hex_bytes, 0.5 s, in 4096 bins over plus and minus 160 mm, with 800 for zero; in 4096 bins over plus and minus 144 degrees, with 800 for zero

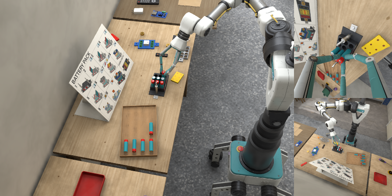R 17 1289 1167, -46 80 -39, 86 29 -41, 15, tips 0 -15 199, 10 6 199, -12 8 199. Base. Camera 2176, -5 79 61, 100 6 0

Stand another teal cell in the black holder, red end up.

84B82F87A800800800FFF800800800800800800800800800800800800
